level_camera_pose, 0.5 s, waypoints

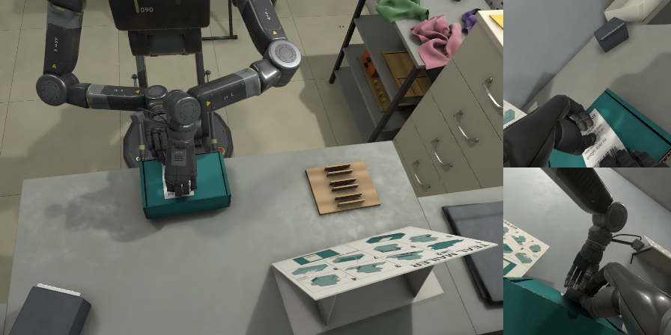R -125 904 555, 29 43 -85, 2 -89 -45, 0, tips 15 43 124, 20 53 125, 4 55 124, -13 50 122, -27 52 109. L -114 910 486, -1 100 7, 1 -7 100, 10, tips 15 -34 125, 21 -60 125, 4 -59 125, -12 -60 122, -27 -62 109. Base. Camera 1800, 8 86 51, 100 -9 0
R469726389529543415502411455000t500500500i500500500m500500500r500500500l500500500 L471727371499600507501493600010t500500500i500500500m500500500r500500500l500500500 B500500500

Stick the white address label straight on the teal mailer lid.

Rt501510496i501492496m500498499r501497499 L472733372500600507501493600010t500500499
